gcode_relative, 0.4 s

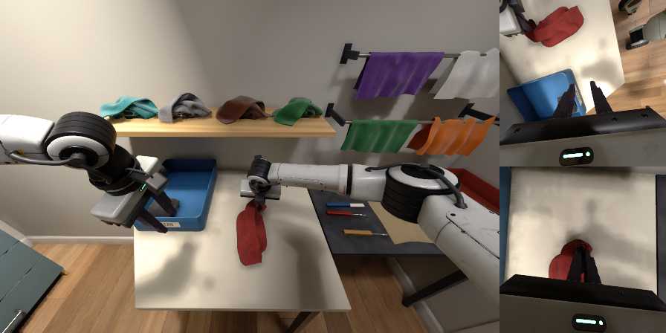R 594 -42 50, 37 -5 -93, -12 -99 0, 7. L 408 211 212, 20 -4 -98, -96 18 -20, 38. Base. Head 0 38. Camera 156 0 576, 79 0 -61, 0 -100 0

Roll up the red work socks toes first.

T1 G91 G1 X1.1 Y-0.5 Z-2.2 A0.0 B0.0 C0.0 S29.8
